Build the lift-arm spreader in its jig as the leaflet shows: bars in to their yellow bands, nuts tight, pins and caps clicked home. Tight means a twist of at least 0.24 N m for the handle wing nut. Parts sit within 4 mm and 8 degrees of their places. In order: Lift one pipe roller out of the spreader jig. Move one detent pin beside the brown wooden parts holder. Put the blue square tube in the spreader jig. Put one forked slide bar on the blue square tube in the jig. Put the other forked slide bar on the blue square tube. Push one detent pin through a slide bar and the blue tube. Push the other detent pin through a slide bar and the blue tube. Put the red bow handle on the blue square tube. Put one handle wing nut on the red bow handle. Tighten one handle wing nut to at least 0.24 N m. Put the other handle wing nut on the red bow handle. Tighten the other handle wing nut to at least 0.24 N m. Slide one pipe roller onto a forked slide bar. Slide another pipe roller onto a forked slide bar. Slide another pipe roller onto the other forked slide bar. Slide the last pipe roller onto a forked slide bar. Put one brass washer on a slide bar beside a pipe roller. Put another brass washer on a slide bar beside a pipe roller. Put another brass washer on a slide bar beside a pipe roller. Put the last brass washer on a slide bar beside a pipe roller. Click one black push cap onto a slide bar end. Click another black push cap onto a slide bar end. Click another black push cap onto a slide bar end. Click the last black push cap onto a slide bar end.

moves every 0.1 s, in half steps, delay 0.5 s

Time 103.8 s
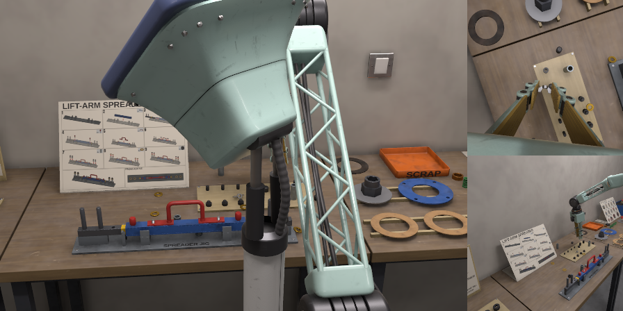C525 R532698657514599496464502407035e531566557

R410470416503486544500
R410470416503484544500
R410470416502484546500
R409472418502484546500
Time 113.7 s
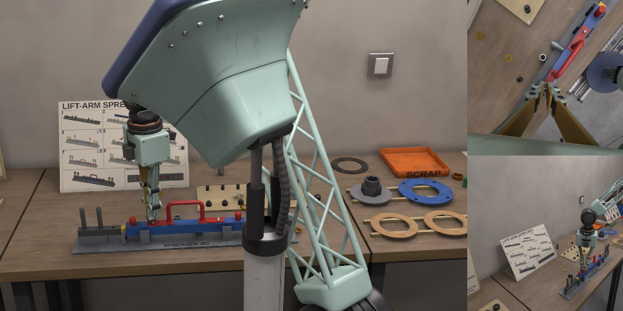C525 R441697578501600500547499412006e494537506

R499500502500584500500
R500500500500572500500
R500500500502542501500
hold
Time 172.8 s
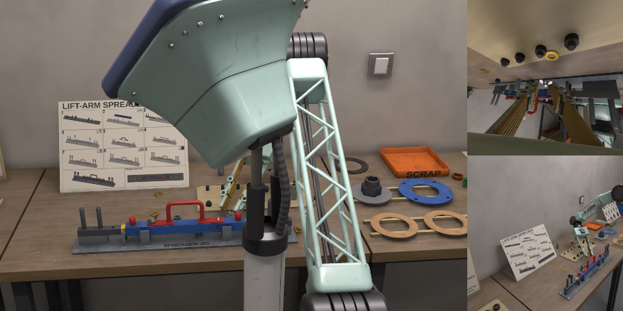C525 R495709606458556429586501449035e536591576

R487474480535522468500
R485474480535522466500
R488474479534522463500
R488474479532522462500
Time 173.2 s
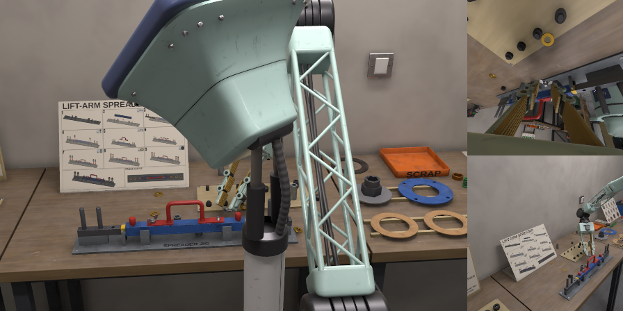C525 R492703603459576450578501438035e535566557

R486474478530522461500
R485476480527522462500
R486478482523520462500
R488480483520520463500
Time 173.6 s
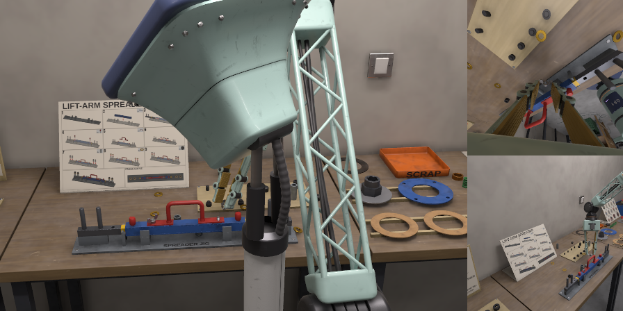C525 R490699599472593476567501426035e529545534

R489480481518520464500
R489480481518520464500
R489478481516522459500
R487478480516524454500
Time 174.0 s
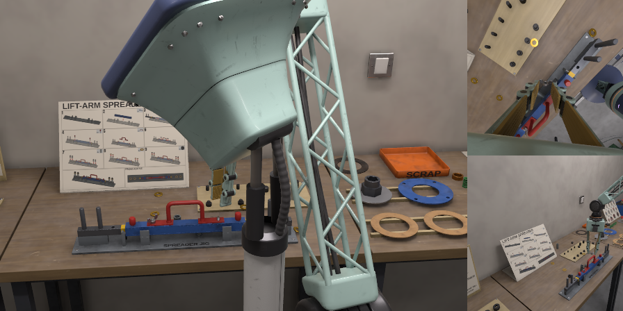C525 R487694594495600499554502416035e521533512

R488478479516526450500
R487478476515528443500
R484484474515532436500
R485510477512530439500
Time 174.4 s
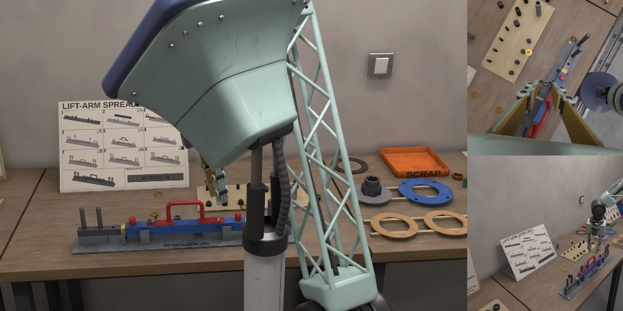C525 R485689590520597511542502409035e511530502

R487542480508524448500
R493564488502516463500
R496570494
R503554499
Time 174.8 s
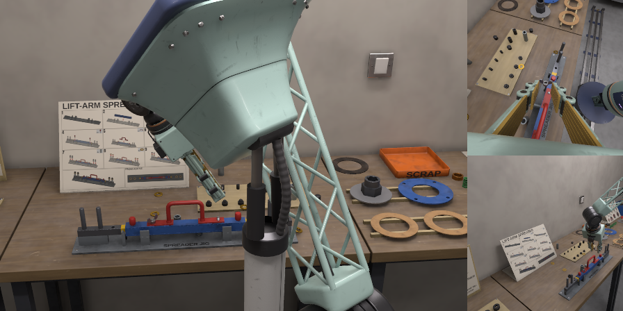C525 R482684585553584514524501403035e495534502

hold
hold
R501498498
hold
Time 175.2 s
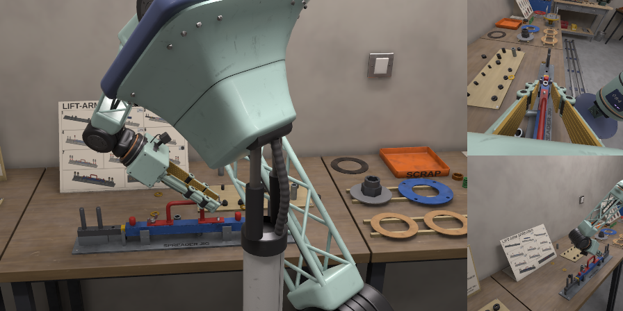C525 R480693581578563508509501400035e471552514

hold
hold
R496510498498500499500
R495518497
